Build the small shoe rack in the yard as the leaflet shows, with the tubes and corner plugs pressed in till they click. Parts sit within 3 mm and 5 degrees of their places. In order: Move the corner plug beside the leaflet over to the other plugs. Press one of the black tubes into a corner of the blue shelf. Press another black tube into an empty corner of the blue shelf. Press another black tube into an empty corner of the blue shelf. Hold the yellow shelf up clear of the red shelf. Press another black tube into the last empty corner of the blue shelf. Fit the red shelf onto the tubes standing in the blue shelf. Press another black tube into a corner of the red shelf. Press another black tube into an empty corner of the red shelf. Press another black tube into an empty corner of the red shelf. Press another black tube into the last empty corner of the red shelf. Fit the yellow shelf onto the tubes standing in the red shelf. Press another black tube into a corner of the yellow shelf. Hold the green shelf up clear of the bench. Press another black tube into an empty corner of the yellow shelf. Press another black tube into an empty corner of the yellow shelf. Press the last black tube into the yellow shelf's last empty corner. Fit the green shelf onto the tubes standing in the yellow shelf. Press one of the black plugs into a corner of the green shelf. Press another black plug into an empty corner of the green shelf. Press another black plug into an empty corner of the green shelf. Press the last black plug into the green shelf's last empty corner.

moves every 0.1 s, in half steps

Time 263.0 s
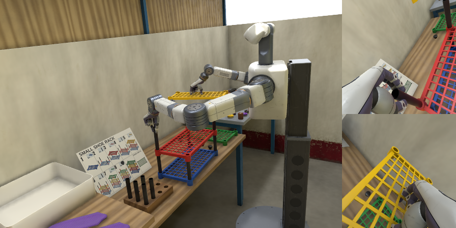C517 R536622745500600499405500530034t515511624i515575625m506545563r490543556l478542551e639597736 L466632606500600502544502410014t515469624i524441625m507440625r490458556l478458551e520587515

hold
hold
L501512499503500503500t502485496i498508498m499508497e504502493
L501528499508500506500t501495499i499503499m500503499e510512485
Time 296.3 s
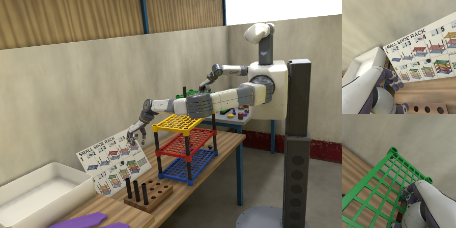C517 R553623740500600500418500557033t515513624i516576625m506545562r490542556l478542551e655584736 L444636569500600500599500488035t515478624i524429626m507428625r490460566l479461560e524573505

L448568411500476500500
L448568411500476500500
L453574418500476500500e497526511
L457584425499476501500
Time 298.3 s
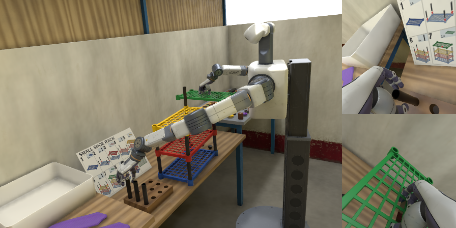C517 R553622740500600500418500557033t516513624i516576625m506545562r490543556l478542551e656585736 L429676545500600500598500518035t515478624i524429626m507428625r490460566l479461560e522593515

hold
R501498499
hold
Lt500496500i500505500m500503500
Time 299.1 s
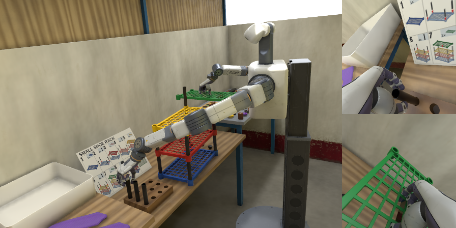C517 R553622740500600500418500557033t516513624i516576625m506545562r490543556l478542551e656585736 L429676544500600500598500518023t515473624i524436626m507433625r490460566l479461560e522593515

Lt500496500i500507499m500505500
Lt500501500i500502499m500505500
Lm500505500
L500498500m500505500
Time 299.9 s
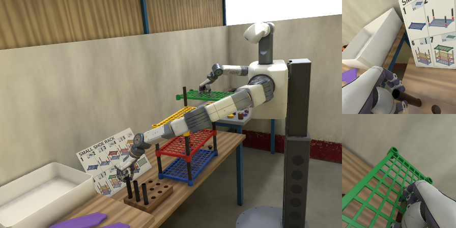C517 R553622740500600500418500557033t515513624i516576625m506545562r490543556l478542551e656585736 L430669544500600500598500518016t515471624i524440625m506441625r490460565l479461559e522588512

L521392519500508500500t501487496i499506498m500505497e511448459
L535392533500516500500t501486496i499508498m500507497r500500497l501499498e518446455
L546394545500520500500t501485496i499509497l500500498
Rt502518498 L550394549500522500500t501483495i498510497m500508497r500500497l500500498
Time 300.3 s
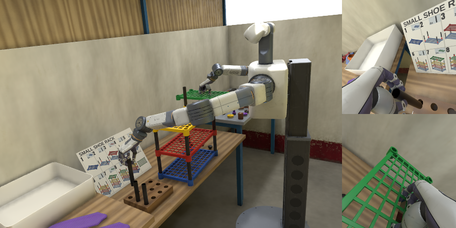C517 R553622740500600500418500557033t514513624i516576625m506545562r490543556l478542551e656585736 L434651549500600500599500511015t515470624i524440625m506441625r491460562l479460556e525578504

L551394551501522499500t501481494i498510496m499509496r499500497l500500498
L551396551501522499500t502480493i498511496l500499498
L551396551499522499500r500499497l500499498e515460481
L551396551499522499500i498510496r500499498l500499498e512460486
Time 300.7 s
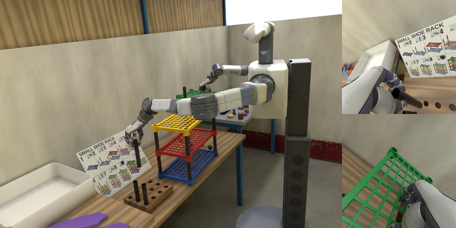C517 R553622740500600500418500557033t515513624i516576625m506545562r490543556l478542551e656585736 L444630559499600501600501497014t515470624i524441625m506441625r490460558l479460553e528571499

L551394551500522500500e510460490
L551394551501522499500e509462495
L551394551501522499500r500499499l500499499e506462500
L551392551500522497500e501460507
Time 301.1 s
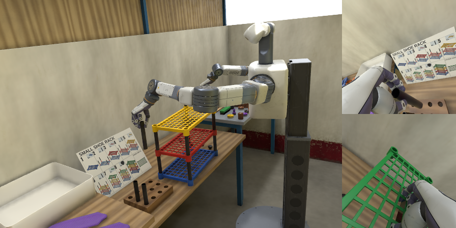C517 R553622740500600500418500557033t515513624i516576625m506545562r490543556l478542551e656585736 L454610568499600500598501482014t515469624i524441625m505441625r490459557l478459552e530563498

L551396551499522499500t501482494r500498499e498462513
L552394552500522500500t501487496i498508497m500506497e498458516
L559406559500524500500
L568422565500524500500
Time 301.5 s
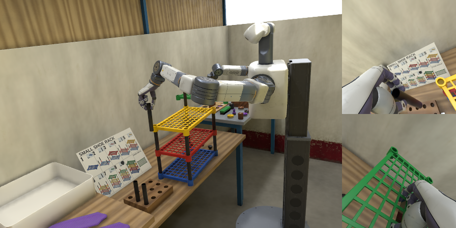C517 R553622740500600500418500557033t515513624i516576625m506545562r490543556l478542551e656585736 L465587580499600500594501466014t514470624i524441625m506441625r490457556l478458551e530555500

L579454574499524499500
L587478580501522499500
Rt503518498 L591498584501522499500e486482532
L594504587501522499500t501485496e486480535
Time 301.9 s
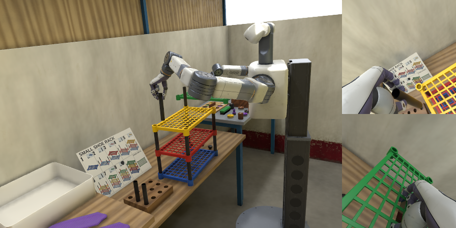C517 R553622740500600500418500557033t515513624i516576625m506545562r490543556l478542551e656585736 L482581595500600500588500452014t514470624i523441625m506441625r490457556l478458551e527552505

L594506587500522500500t501486496
L593506586500522500500
L594506587500522500500
L594508587501522499500e480478563
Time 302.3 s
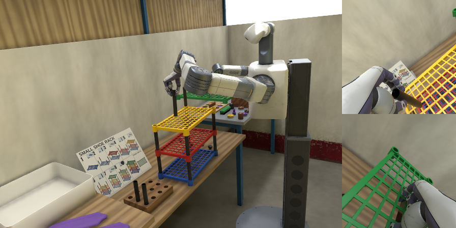C517 R553622740500600500418500557033t517513624i516576625m506545562r490543556l478542551e656585736 L500582612499600500579500439014t514470624i523441625m506441625r490457556l478458551e524548515

L594506587501522499500
L594506584501522499500
L594506584500522500500
L593506586500522500500e489478587
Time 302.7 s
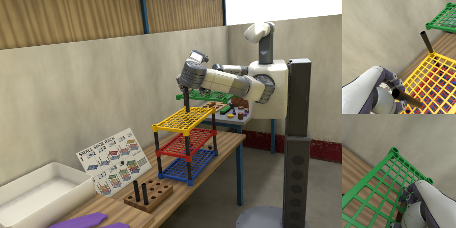C517 R553622740500600500418500557033t517513624i516576625m506545562r490543556l478542551e656585736 L518584629500600500570500428014t514470624i523441625m506441625r490457556l478458551e520544529

L593504586500522500500e495476593
Rt500518497 L594506587501522499500e499478598
L595506586501522499500
L595506586501522499500
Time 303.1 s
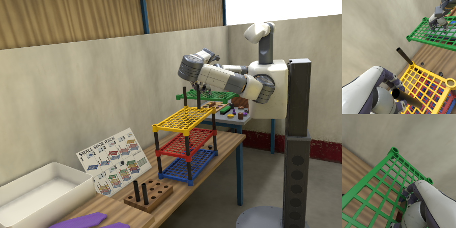C517 R553622740500600500418500557032t516513624i516576625m506545562r490543556l478542551e656585736 L534585644500600500560500420014t514470624i523441625m506441625r490457556l478458551e520540547

L593506586500522500500
L587506583500520500500
L576504568500518500500e522490584
L558504552501514499500e520492561
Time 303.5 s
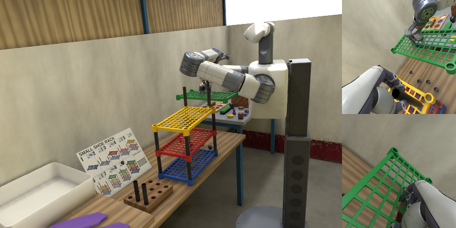C517 R553622740500600500418500557032t516514624i516576625m506545562r490543556l478542551e656585736 L553586661500600500547500412014t514470624i523441625m506441625r490457556l478458551e523538567

L533500529t500485496i499509497
L512500510t500486496i499508497
hold
hold
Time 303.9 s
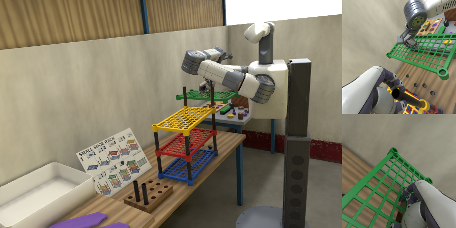C517 R553622740500600500418500557032t516514624i516576625m506545562r490543556l478542551e656585736 L557586665500600500544500410014t513470624i524441625m506441625r490457556l478458551e525537571

hold
L500512500503500497500
L499524499504500493500
L499528499
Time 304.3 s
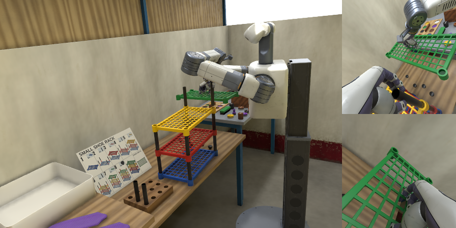C517 R553622740500600500418500557032t516514624i516576625m506545562r490543556l478542551e656585736 L558588665502600502544501410014t513470624i524441625m506441625r490457556l478458551e523539570

L499526499
L501524499
L503524500
L501516499
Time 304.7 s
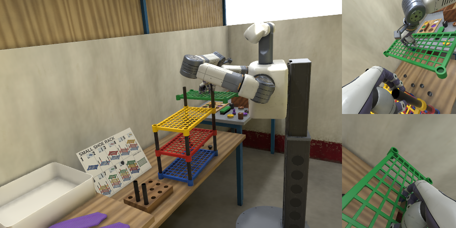C517 R553622740500600500418500557032t516514624i516576625m506545562r490543556l478542551e656585736 L557593665504600502544500410014t513470624i524441625m506441625r490457556l478458551e522542571

hold
Lt502486496
L500500500
hold
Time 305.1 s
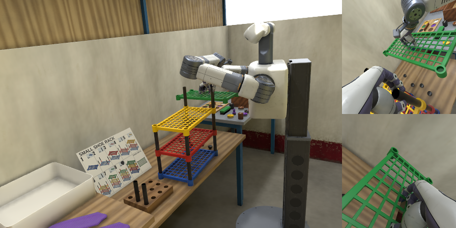C517 R553622740500600500418500557032t516514624i516576625m506545562r490543556l478542551e656585736 L557594665504600502544501410014t513470624i524441625m506441625r490457556l478458551e522543571

L500506500501500501500t501493499i499504499m500503499
L499518499507500504500t499500500i500501500m500500501
L500540497514500512500t500502500i500498500m500498500
L502566496521500519500t500503500i500496500m500496500
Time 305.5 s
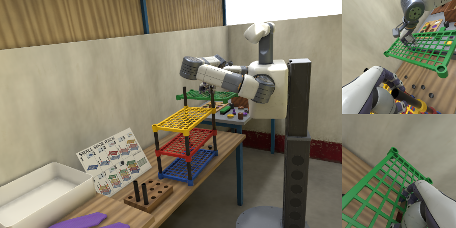C517 R553622740500600500418500557032t516514624i516576625m506545562r490543556l478542551e656585736 L557597665500600507544506410017t513472624i524440625m506440625r490457556l478458551e521544570

L504582493518500516500e490536507
L504574496e491534508
L503560497501500501500t501499500i500497500m500497500r500501502l500500502
L503548497496500498500r500502506l501502505
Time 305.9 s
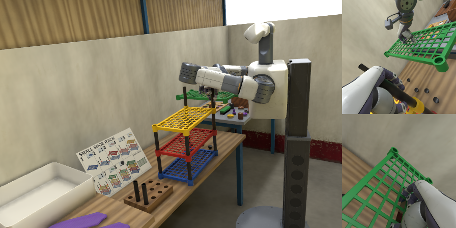C517 R553622740500600500418500557032t516514624i516576625m506545562r490543556l478542551e656585736 L557609665493599516543517411023t513474624i524436625m506436625r490457556l478458551e520550572

L503550494r500500505l500502503
L499550493t502499500m500499500r500500504l500501502
Lr500500502l500500502
L496550496r500501503
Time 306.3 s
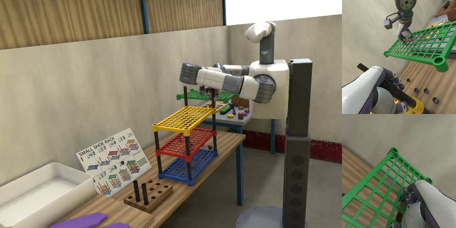C517 R554622739500600500418500557032t516514624i516576625m506545562r490543556l478542551e656585736 L558610665493599516543517411024t514473624i524435625m506434625r490458562l478460555e520551572

Lr500501501
Lt501498500m501501500r500501504l501501503
L497542494t501499500i500504501m501505500
L497530497496500498500
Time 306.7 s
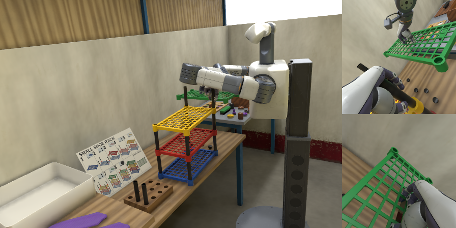C517 R554622739500600500418500557032t516514624i516576625m506545562r490543556l478542551e656585736 L558610665493599515543517411023t515473625i524435625m506436625r490460566l479461559e520551572

L496518498497498500500i500505500m500505500
L494506500500500500500t500499500i500507500m500505500
L496500498501500501500i500506500m500505500
L499498499i500502500m500505500
